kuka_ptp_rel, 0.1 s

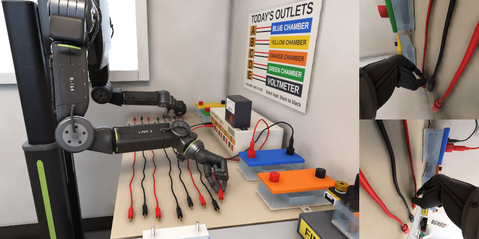R joints -8 14 -12 98 -46 -62 16, 439 -343 16, 1 -76 -65, 100 -3 4, 0, tips 18 33 104, 15 49 106, 6 37 56, -8 34 51, -18 34 46. L joints -9 14 0 96 -40 -51 7, 442 415 16, 2 77 -64, -100 0 -4, 0, tips 17 -31 104, 15 -48 105, 6 -37 57, -8 -34 50, -18 -34 45. Torso joints 820. Base. Camera 234 -935 410, 15 94 -30, 99 -15 0

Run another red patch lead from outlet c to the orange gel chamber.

L: SET_thumb({thumb_x -0.7, thumb_y 1.3, thumb_z 0.6})
